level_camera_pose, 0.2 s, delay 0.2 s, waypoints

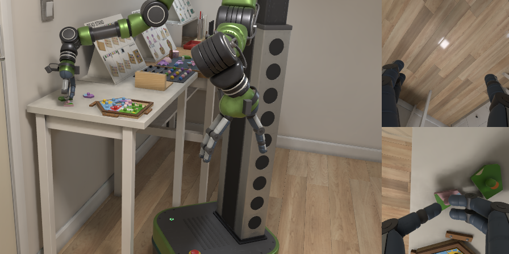R -446 565 1745, 0 100 -5, -4 5 100, 10, tips 0 -14 130, 12 13 131, -12 13 131. L 125 419 983, 0 100 0, 92 0 38, 126, tips 0 75 145, 12 -74 147, -12 -74 147. Base. Camera 589, 2 35 94, 100 -6 0
R389641686500600495496505600010t500500500i500500500m500500500 L531605496500600500592500538126t500500500i500500500m500500500 B500500500

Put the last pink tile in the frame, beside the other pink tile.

R388645686
